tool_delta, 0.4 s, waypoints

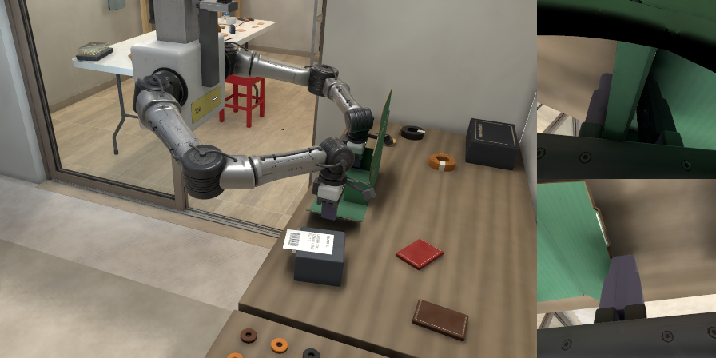R 181 681 1029, 0 100 -1, -35 -1 -94, 0. L 317 707 1405, 11 95 30, -32 32 -89, 26. Base. Camera 739, 1 49 87, 100 -3 0

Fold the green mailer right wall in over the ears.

R500454478501501499500 L498502502502500500492 B500500500
